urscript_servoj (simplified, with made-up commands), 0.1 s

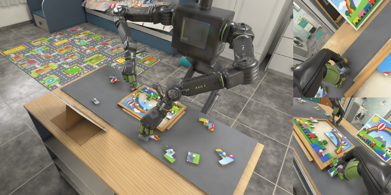R joints 76 71 -102 127 -134 32 -129, 401 -176 42, 0 24 -97, 88 46 12, 6, tips 15 36 125, 24 57 125, 6 56 126, -10 40 65, -21 39 59. L joints 88 28 -107 76 64 -42 47, 626 108 35, 0 0 -100, -95 30 0, 18, tips 15 -30 125, 24 -63 126, 7 -64 125, -9 -40 66, -21 -39 60. Torso joints 303. Base. Camera 1093 455 732, -60 -47 -65, -63 78 3
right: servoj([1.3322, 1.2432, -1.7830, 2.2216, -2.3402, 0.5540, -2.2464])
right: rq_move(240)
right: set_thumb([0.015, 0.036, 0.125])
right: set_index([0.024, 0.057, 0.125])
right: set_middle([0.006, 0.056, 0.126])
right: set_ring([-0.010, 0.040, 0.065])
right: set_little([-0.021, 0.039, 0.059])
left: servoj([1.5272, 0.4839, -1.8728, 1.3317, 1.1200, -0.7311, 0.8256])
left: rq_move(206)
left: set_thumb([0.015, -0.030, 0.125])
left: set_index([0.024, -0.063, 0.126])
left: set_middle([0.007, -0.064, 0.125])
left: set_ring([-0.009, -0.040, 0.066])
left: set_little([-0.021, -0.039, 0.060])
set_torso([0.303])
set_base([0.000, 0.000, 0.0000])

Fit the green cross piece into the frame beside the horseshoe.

right: rq_move(255)
right: set_thumb([0.015, 0.039, 0.124])
right: set_index([0.024, 0.056, 0.125])
right: set_middle([0.006, 0.053, 0.125])
right: set_ring([-0.010, 0.040, 0.064])
right: set_little([-0.021, 0.039, 0.057])
left: rq_move(208)
left: set_middle([0.007, -0.063, 0.125])
set_base([0.000, 0.000, 0.0001])
